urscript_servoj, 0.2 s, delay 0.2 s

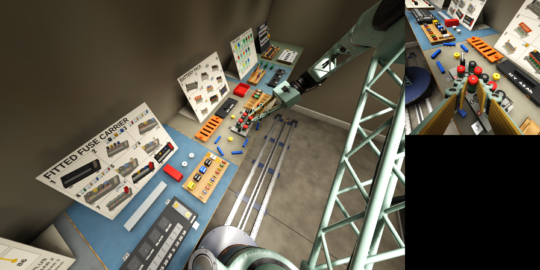R joints -10 53 87 37 80 -151, 697 322 922, -59 49 -64, 64 77 0, 25. Torso joints 92. Base. Camera 41 252 1513, 50 34 -80, 57 -82 0
servoj([-0.1782, 0.9278, 1.5250, 0.6399, 1.3883, -2.6284])
rq_move(219)
set_torso([0.092])
set_base([0.000, 0.000, 0.0000])

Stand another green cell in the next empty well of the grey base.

servoj([-0.1786, 0.9335, 1.5254, 0.6396, 1.3823, -2.6311])
rq_move(231)
